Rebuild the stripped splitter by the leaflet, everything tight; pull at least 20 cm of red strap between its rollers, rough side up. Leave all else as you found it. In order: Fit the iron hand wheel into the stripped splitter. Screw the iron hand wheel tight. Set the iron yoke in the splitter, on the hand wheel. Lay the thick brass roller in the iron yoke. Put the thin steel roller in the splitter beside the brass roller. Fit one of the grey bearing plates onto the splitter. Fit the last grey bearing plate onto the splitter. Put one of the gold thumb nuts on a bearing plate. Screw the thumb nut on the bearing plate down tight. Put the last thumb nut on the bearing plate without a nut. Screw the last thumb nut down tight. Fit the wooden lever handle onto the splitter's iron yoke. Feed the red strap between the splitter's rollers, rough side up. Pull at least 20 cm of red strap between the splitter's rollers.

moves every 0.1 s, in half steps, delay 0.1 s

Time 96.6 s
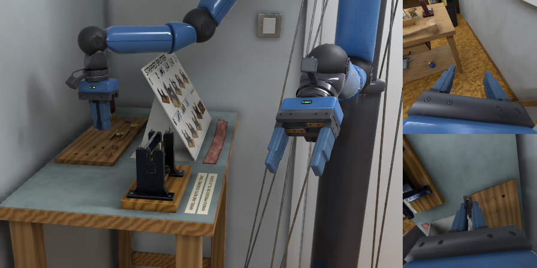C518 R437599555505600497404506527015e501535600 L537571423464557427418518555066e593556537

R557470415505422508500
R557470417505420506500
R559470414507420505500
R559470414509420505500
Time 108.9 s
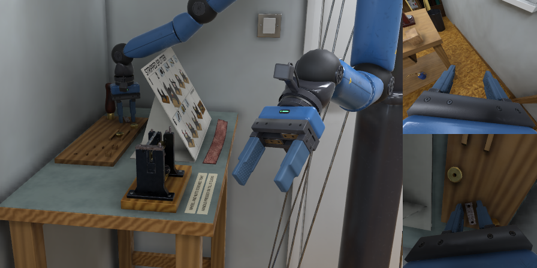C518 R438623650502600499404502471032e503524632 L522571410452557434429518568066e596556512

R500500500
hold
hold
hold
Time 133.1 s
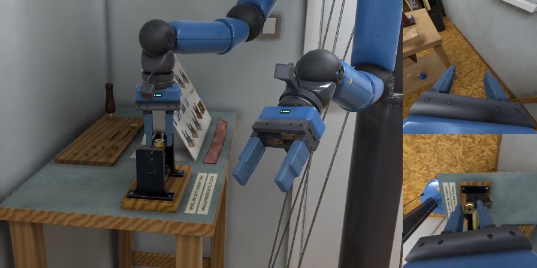C518 R479590501500600501401500487033e529529563 L522571410452557434429518568066e596556512

R501500502500398500500
R501500502500400500500
R500500500500398500500
R500498500500398500500
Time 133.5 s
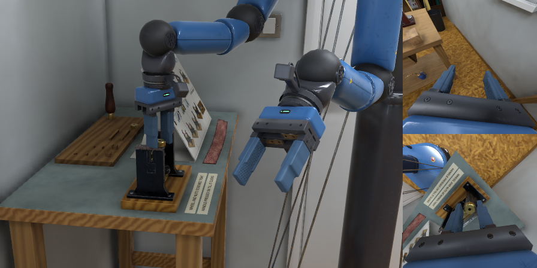C518 R479590501500600501438500421033e529529563 L522571410452557434429518568066e596556512

R502498499500398500500
R502500499500398500500
R500500500500398500500
R500500500500398500500
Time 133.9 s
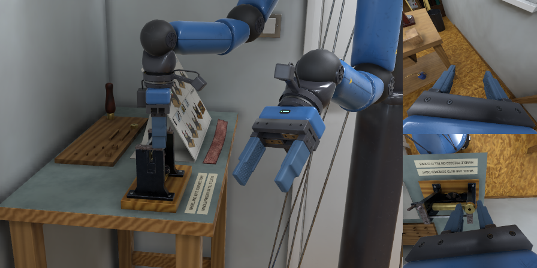C518 R479590501499600500512500401033e529529563 L522571410452557434429518568066e596556512

R500500500500398500500
R500500500500400500500
R500498500500400500500
R501498502500398500500
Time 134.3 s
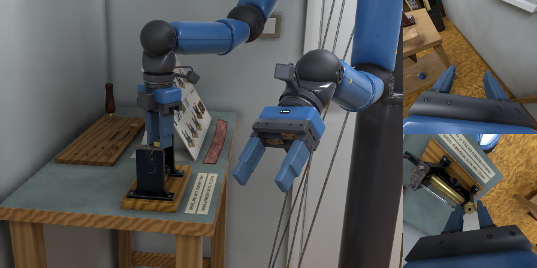C518 R479590501499600500578500437033e529530564 L522571410452557434429518568066e596556512

R501500502500398500500
R500500500500398500500
R500498500500398500500
R500498500500398500500
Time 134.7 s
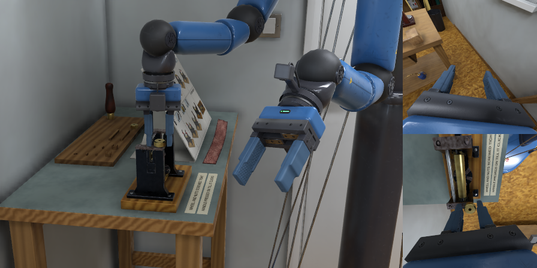C518 R479590501500600499599500511033e529530564 L522571410452557434429518568066e596556512

R500500500500398500500
R500500500500398500500
R500500500500400500500
R500500500500400500500
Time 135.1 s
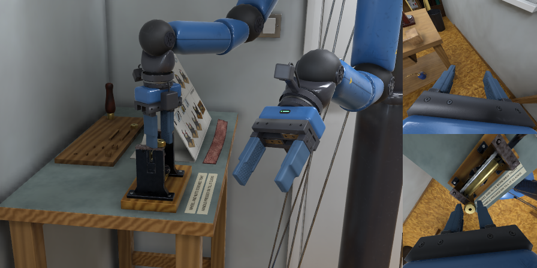C518 R479590501501600500563500578033e529529564 L522571410452557434429518568066e596556512

R500500500501398502500
R501498502501398502500
R502498501500398500500
R502500499500398500500
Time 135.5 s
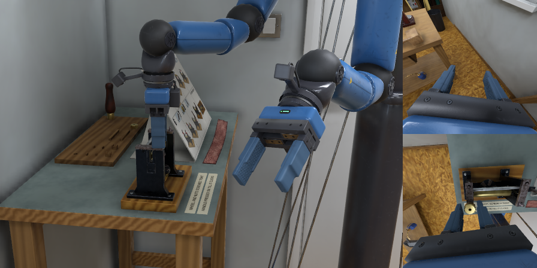C518 R479590501500600500491500600033e529529563 L522571410452557434429518568066e596556512

R500500500500406500500
R500500500500442500500
R500500500500480500500
hold
